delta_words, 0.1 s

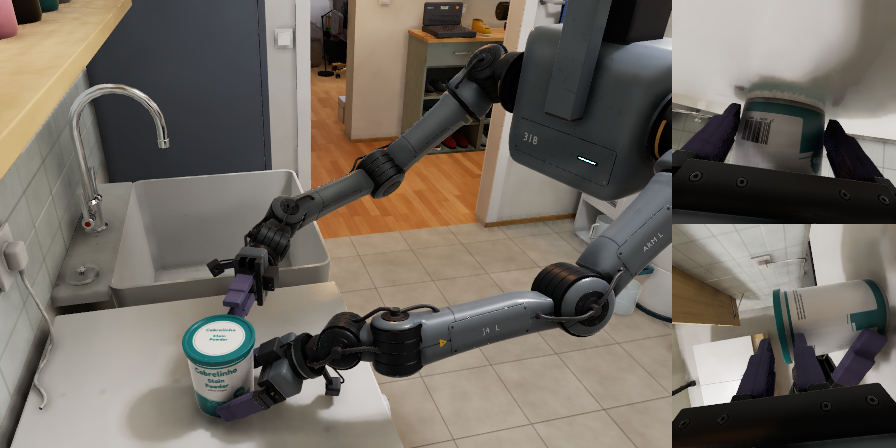R -158 552 695, -17 0 -99, 0 100 0, 24. L -149 650 618, -83 56 8, -9 0 -100, 93. Base. Camera 1525, 1 49 87, 100 -2 0

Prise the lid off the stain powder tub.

R up 1 near 5 L down 1 close 10 B500500500
